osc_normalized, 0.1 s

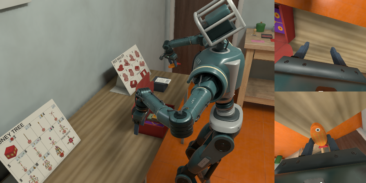R 426 -616 914, -19 -36 -91, 88 -47 0, 45. L 349 340 963, 14 0 -99, 0 100 0, 73. Base. Camera -60 1284 1763, 35 -80 -49, -92 -38 -3

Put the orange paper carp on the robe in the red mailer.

[0.000, 0.000, 0.000, 0.000, 0.000, 0.000, 0.27, 0.000, 0.000, 0.000, 0.000, 0.000, 0.000, -0.32, -0.011, 0.001, 0.000]
